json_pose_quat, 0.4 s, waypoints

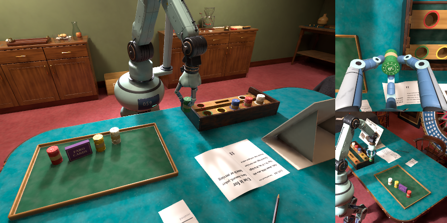R 381 52 147, -12 1 -99, 64 76 -7, 32, tips 0 -24 146, 20 12 146, -21 12 146. Base. Camera 1025 -402 558, -76 41 -51, 48 88 -2
{"arm": {"position": [0.381, 0.052, 0.147], "rotation": [0.057, -0.344, -0.937, 0.018], "gripper": 0.032, "thumb": [0.000, -0.024, 0.146], "index": [0.020, 0.012, 0.146], "middle": [-0.021, 0.012, 0.146]}, "base": [0.000, 0.000, 0.000]}

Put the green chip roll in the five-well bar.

{"arm": {"position": [0.404, 0.155, 0.152], "rotation": [0.082, -0.345, -0.935, 0.016], "gripper": 0.018, "thumb": [0.000, -0.001, 0.135], "index": [-0.008, -0.005, 0.128], "middle": [0.007, -0.004, 0.128]}}
